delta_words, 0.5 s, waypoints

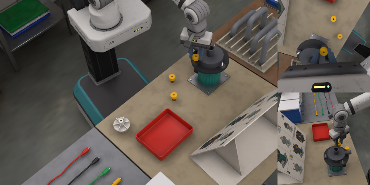R 115 1200 1115, 0 100 0, -94 0 35, 26. Camera 1368, -7 78 62, 100 9 0

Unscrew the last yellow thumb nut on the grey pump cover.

R right 0 ccw 69 close 10
